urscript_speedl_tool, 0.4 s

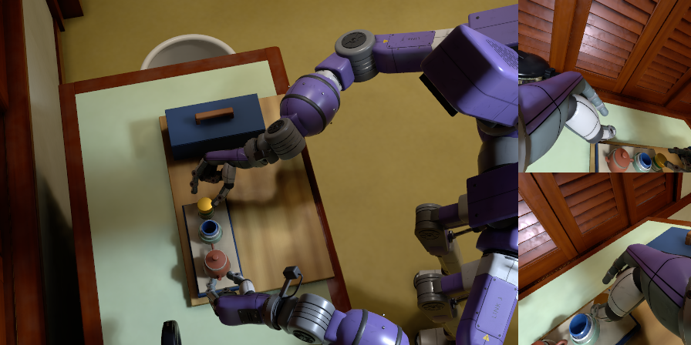R -145 1539 799, -43 63 -64, -81 4 59, 26, tips 16 19 124, 15 74 125, 6 44 64, -10 42 57. L -95 1426 554, -33 57 75, 91 0 41, 10, tips 15 -29 125, 15 -65 125, 6 -43 74, -10 -40 66. Base. Camera 2438, -1 87 48, 100 2 0

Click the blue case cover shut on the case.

speedl(in_tool([-0.041, 0.086, -0.193, -0.57, -0.23, 0.55]), a=5) # right
rq_move(212) # right
set_thumb([-0.002, 0.017, 0.000]) # right
set_index([0.000, -0.018, 0.000]) # right
set_middle([0.000, 0.000, 0.015]) # right
set_ring([0.000, -0.003, 0.013]) # right
speedl(in_tool([0.000, 0.000, 0.000, 0.00, 0.00, 0.00]), a=5) # left
rq_move(230) # left
set_thumb([0.000, 0.000, 0.000]) # left
set_index([0.000, 0.000, 0.000]) # left
set_middle([0.000, 0.000, 0.000]) # left
set_ring([0.000, 0.000, 0.000]) # left
set_base([0.000, 0.000, 0.000])
